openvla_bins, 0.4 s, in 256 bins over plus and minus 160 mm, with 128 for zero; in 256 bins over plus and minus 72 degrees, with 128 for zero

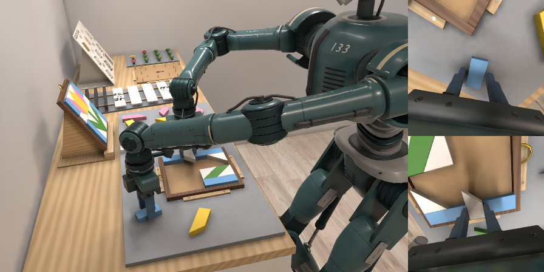R -51 46 1183, 5 88 47, -97 15 -17, 30. L -146 188 966, 5 88 47, 51 38 -77, 42. Base. Camera 645, -6 -88 -47

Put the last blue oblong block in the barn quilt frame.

127 131 130 128 128 128 0 128 128 128 128 127 128 0 128 128 128
